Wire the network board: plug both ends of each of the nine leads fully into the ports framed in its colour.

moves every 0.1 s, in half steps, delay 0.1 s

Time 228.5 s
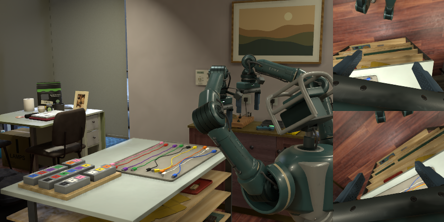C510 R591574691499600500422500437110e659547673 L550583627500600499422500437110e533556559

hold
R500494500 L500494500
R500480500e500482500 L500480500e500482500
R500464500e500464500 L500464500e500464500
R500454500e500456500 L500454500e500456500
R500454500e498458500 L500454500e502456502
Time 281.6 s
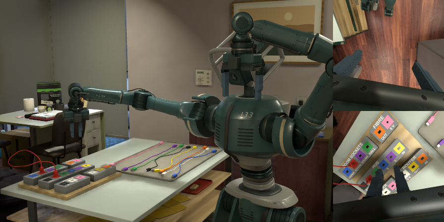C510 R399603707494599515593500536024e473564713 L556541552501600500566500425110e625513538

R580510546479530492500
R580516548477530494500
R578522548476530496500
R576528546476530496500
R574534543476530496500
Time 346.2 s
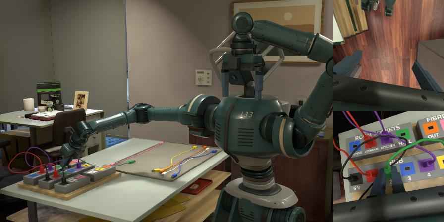C510 R385632689450581532554500584014e474580714 L556541552500600500566500425110e625513538

R518504498500502500500
R514516499
R504526500
R500522500
R498510500
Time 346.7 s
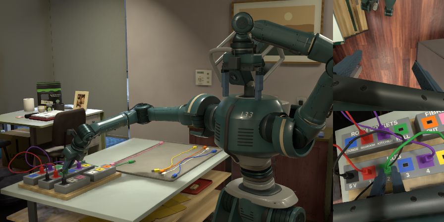C510 R388635689450580533555500584014e475580715 L556541552500600500566500425110e625513538

R490510501
R480510500
R474510501
R478510502
R494506499
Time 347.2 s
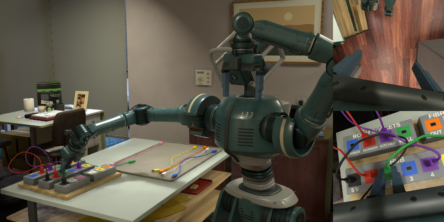C510 R385636689451581533555499583014e473581713 L556541552500600500566500425110e625513538

R502506502
hold
R502506502
R500510500
R500518500
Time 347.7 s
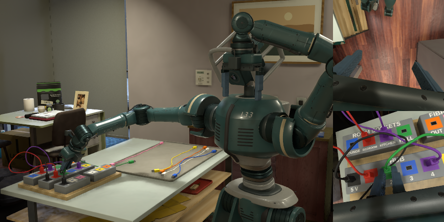C510 R385636689450580532555500584014e473581713 L556541552500600500566500425110e625513538

R500528500498500496500
R500536502499500494500
R500546502497500492500
R498552502
R498556502497500490500
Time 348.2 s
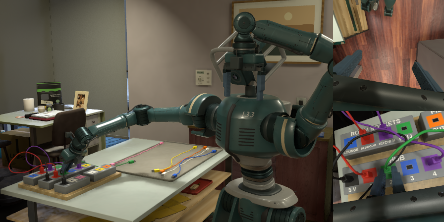C510 R385638689450580532555501584014e473582713 L558541551500600500566500425110e625513538

hold
hold
R498540502497498492500
R500526502499498494500
R500516502
R500510502498500496500
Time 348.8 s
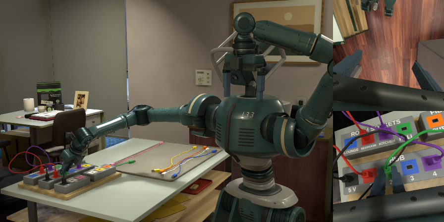C510 R385638689449580533555501584014e473582713 L557541551500600500566500425110e625513538

R500510502500500496500
hold
hold
R500510502500500498510
hold
hold
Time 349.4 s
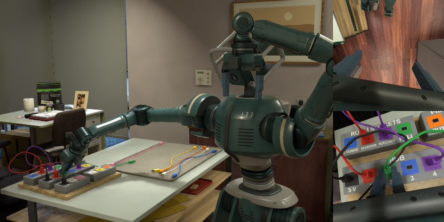C510 R385639689450580532555501584015e473582713 L556541552500600500566500425110e625513538

R498500498
R502484496500498498500
R509460495498496496500
R518434500495492491500
R525418507490482483500
